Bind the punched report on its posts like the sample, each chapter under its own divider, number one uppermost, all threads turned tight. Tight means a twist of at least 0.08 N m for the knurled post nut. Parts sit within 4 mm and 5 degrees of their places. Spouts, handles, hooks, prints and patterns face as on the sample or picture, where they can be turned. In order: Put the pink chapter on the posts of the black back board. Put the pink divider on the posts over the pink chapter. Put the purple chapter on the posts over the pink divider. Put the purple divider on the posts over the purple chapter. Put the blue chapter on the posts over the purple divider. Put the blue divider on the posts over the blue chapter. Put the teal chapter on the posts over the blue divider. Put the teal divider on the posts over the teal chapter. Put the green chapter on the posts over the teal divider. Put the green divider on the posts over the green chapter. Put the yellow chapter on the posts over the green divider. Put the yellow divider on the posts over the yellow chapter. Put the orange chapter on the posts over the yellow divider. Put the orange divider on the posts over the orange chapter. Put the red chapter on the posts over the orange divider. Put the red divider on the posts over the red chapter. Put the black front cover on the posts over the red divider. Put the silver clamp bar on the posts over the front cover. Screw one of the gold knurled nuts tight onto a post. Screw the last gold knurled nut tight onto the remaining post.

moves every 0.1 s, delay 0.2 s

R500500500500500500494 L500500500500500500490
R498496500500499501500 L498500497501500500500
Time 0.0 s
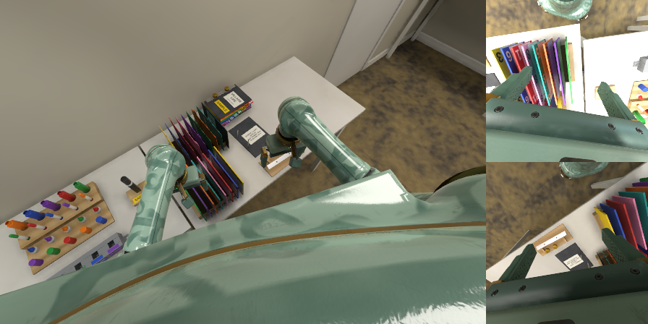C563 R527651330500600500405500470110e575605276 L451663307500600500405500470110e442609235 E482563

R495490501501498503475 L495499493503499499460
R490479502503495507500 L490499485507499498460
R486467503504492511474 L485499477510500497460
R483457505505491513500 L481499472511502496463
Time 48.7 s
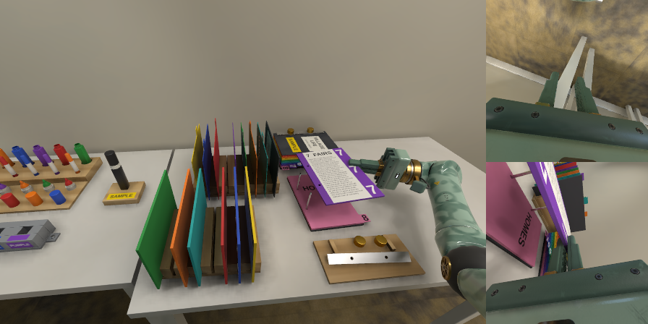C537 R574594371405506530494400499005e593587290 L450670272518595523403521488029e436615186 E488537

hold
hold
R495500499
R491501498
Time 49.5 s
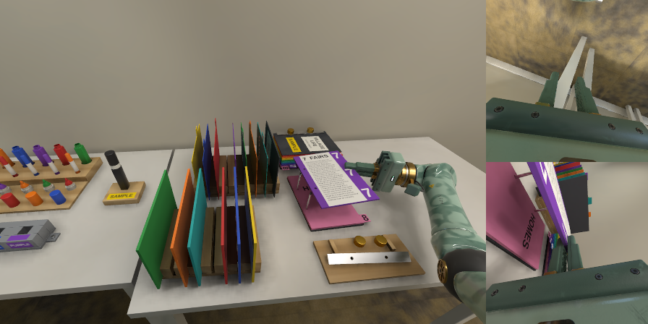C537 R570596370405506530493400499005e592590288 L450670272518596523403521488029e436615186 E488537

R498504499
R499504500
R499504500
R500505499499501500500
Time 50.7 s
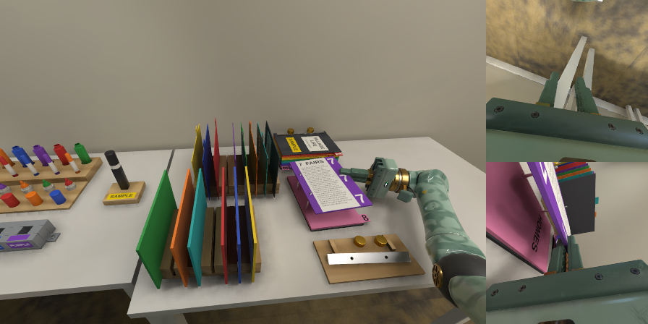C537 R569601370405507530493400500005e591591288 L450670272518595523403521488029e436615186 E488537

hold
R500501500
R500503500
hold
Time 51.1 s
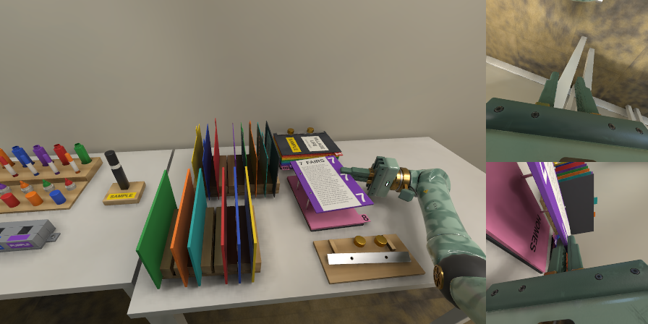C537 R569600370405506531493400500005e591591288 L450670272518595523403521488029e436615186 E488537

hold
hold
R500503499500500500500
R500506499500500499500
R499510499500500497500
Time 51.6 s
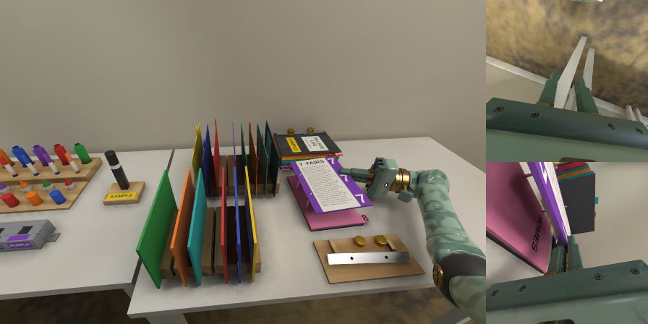C537 R569601370405507531493400500005e591591288 L450670272518595523403521488029e436615186 E488537

R499513499501500495510
R499512499501500496508
R500508500500500497528
hold
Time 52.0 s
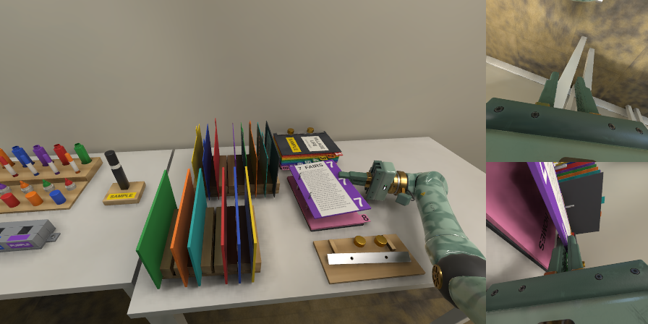C537 R569606370405511531488401499015e590591288 L450670272518595523403521488029e436615186 E488537

hold
hold
R501499499500500500514
R504499498
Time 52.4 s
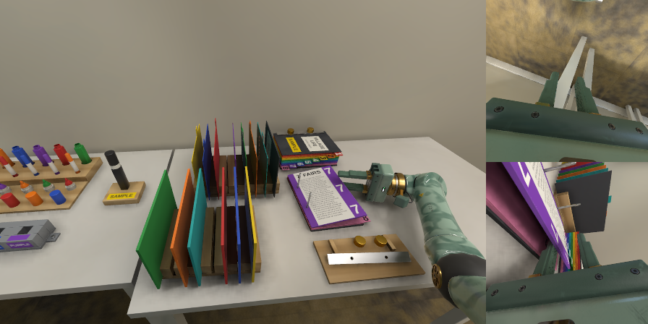C537 R569607370406513531486401499034e590591288 L450670272518595523403521488029e436615186 E488537

R509499496
R516499494
R521497493500500498494
R517492493500499494500e508497497
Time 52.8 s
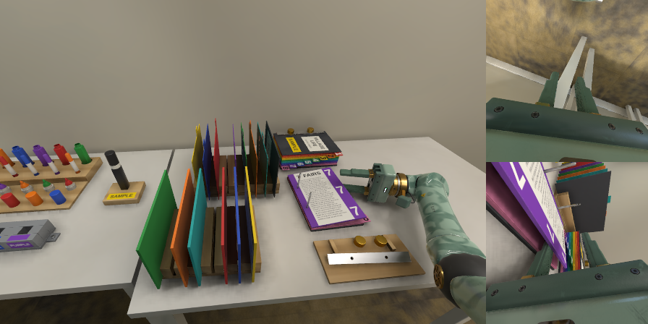C537 R571607369406513530486401499048e592590287 L450670272518595523403521488029e436615186 E488537

R507487494500499490489e506502493
R493483495500499486500
R482479494500498483491
R475477493500498481500
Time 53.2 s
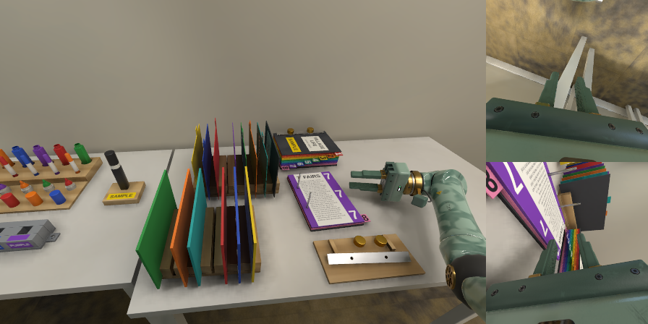C537 R576604366407522530476403499034e595591284 L450670272518595523403521488029e436615186 E488537

R471477492501498481492
R469478491501498481500
R467478490502498482500e502496503
R465478490502498482500e500494507
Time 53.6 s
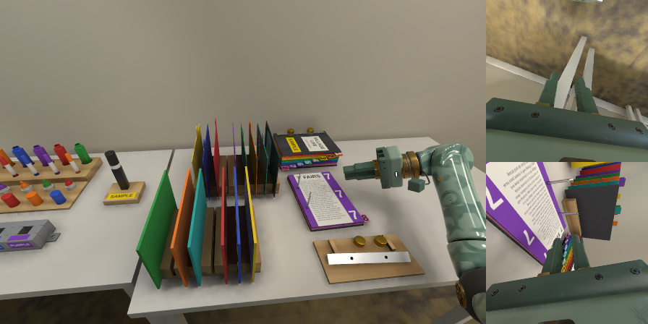C537 R566595364416547528451413498017e598592281 L450671272518596523403521488029e436615187 E488537

R463478490503498482500e500490512
R462479491503498482500e499485516
R460480491503497482500e496482520
R458480491504498481500e492479525
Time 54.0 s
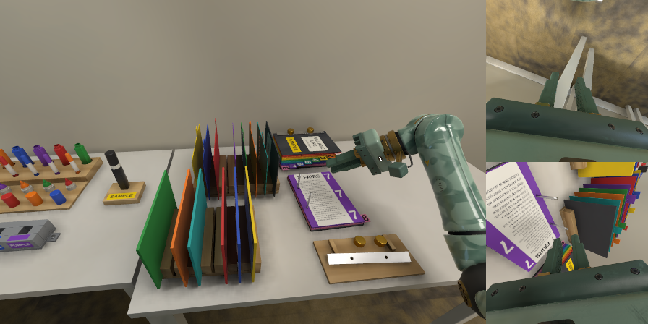C537 R551586360431567528429429494017e598588285 L450670272518596523403521488029e436615186 E488537

R456481491504499481500e487477528
R454482492504499482500e480475531
R453484494504499483500e473472532
R452487496504500482500e466471532
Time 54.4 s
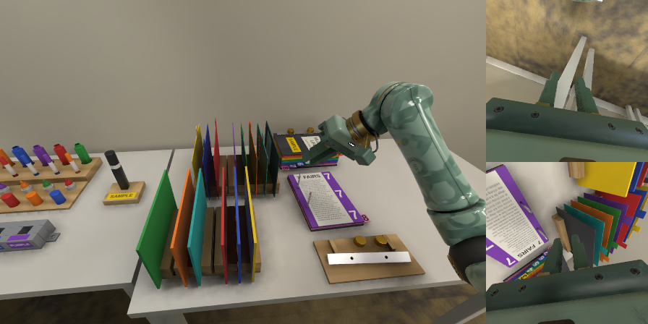C537 R533578356451582530413452490017e592578297 L450670272518596523403521488029e436615186 E488537

R451489498504501482500e460469531
R450492500505502482500e453469528
R450495503505503483500e449470523
R454498504504504485500e449474516
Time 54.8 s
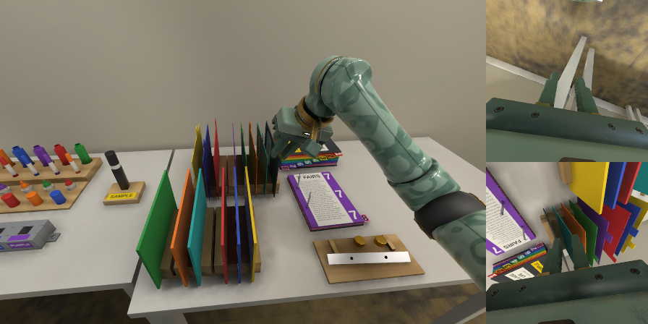C537 R513573355474590535403477488017e576565310 L450671272518596523403521488029e436615187 E488537

R461500505503503487500e455476511
R472501504503502491500e469481506
R484502503502502495500e483488503
R493501501e493495501
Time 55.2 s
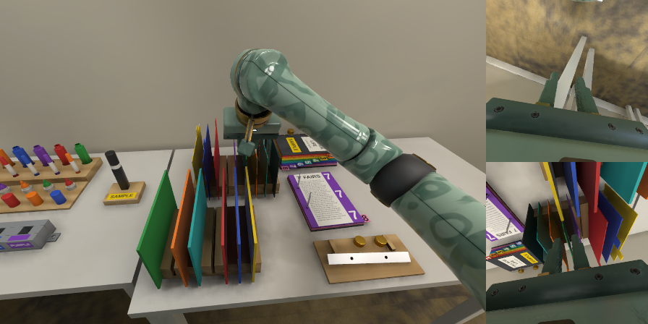C537 R495572358496591541400499493017e558555315 L450671272518596523403521488029e437615187 E488537

hold
R500500500
hold
R500501500
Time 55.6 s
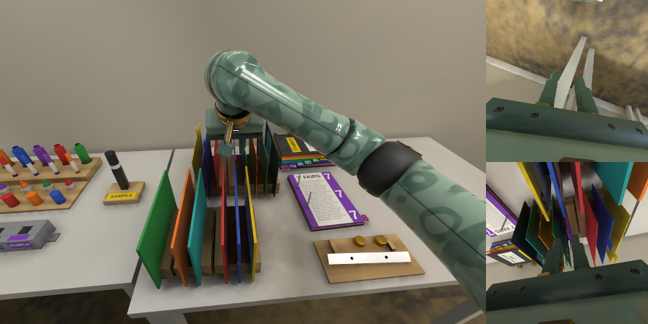C537 R492573358499591542400502494017e556553316 L450670272518595523403521488029e436615186 E488537

R500506502500499500500
R500513504
R500519506
R499520508
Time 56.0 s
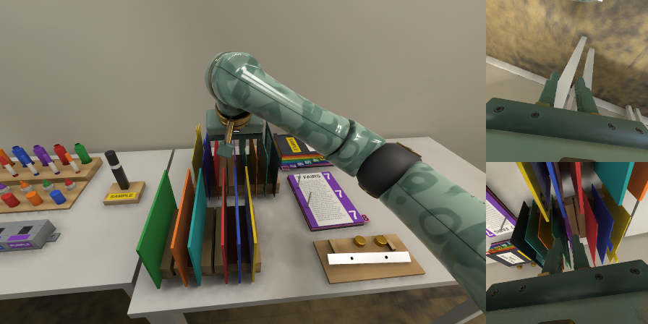C537 R493575359499591542400502493017e556556315 L450670272518595523403521488029e436615187 E488537

R499520509
R500517508
R500513506
R500509503
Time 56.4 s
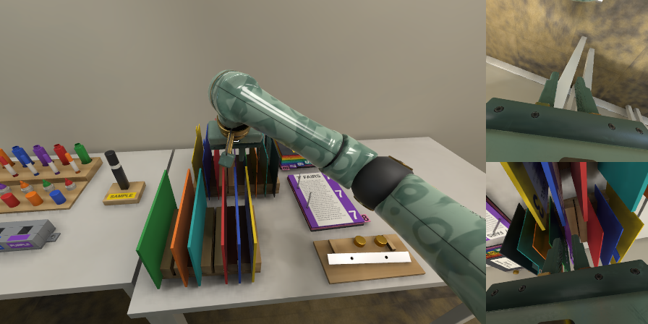C537 R492583362499591542400502493017e555562314 L450670272518595523403521488029e436615186 E488537

R500504502
hold
hold
R500499499500500500483
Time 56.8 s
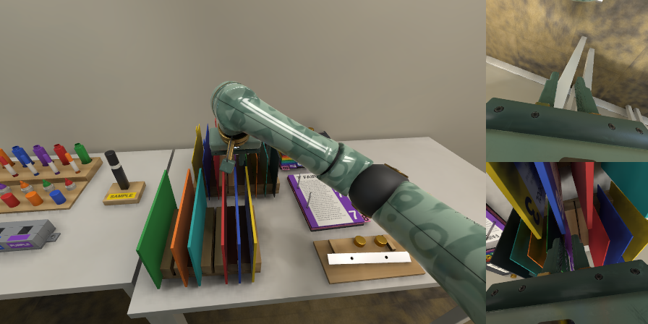C537 R492586364498591542400502493017e555563313 L450670272518595523403521488029e436615186 E488537

hold
hold
hold
hold
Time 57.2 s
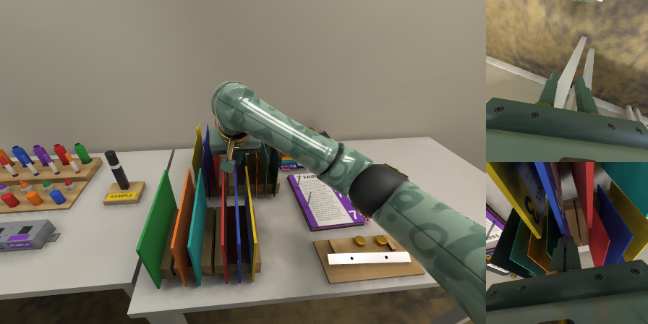C537 R492586364498591542400502493001e555563314 L450670272518595523403521488029e436615186 E488537

hold
R500496500
R500491500
R500482499
R500474499500500501500
R502464499500499505500
R504458499499498509500e509483503
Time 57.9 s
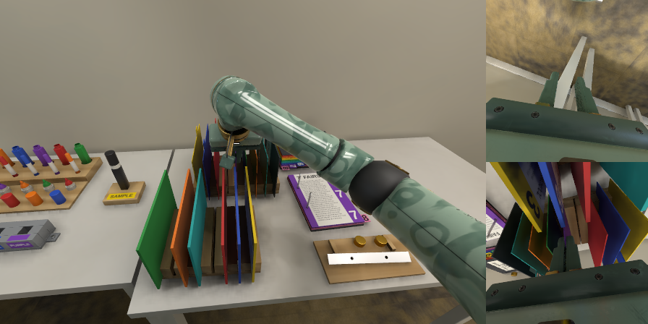C537 R492581364498591542400501493001e554559315 L450670272518595523403521488029e436615186 E488537

R510453498499498513500e516486502
R515453497498497516500
R521456495498497518500
R526460494498496519500
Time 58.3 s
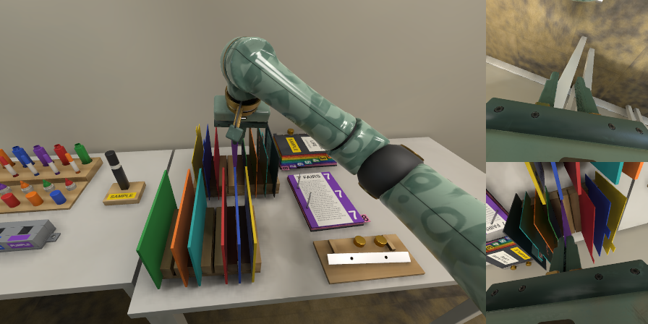C537 R495564363484590541401487491001e561553316 L450671272518595523403521488029e436615187 E488537

R531465493498496519500
R536471493498496518500e537509491
R540479492498496518500e537516487
R542487491498496518500e539521483
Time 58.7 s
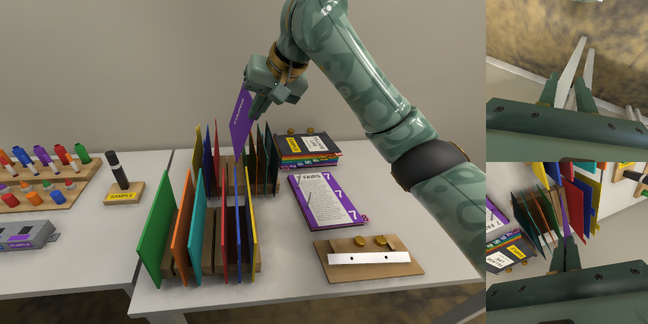C537 R506548361458583536409461486001e576553313 L450671272518595523403521488029e436615187 E488537

R544495490498497519500e539526478
R545503489498497519500e537531474
R545510489498497518500e533534470
R545516489497497518500e528537467
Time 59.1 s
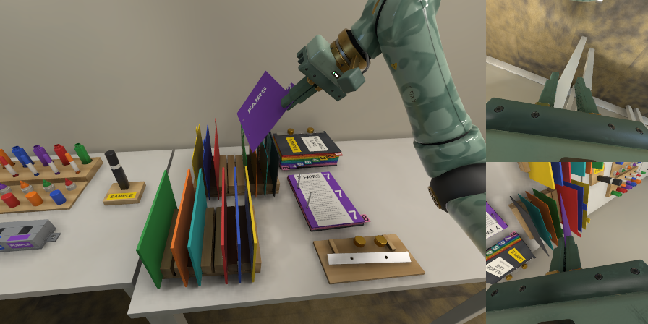C537 R524543357436570532424438483001e592563304 L450671272518595523403521488029e436615187 E488537

R544522489497497518500e523538465
R542527489497498517500e517538463
R540531490497499517500e511537463
R539534490496500516500e505535464
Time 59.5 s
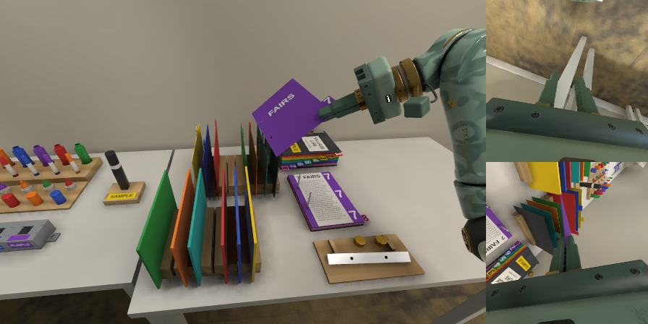C537 R542550352418551527443420482001e602578290 L450670272518595523403521488029e436615186 E488537

R537537491496500515500e501533466
R535539491496501515500e498529468
R532542491495502514500e496526470
R530544492495503512500e494522473
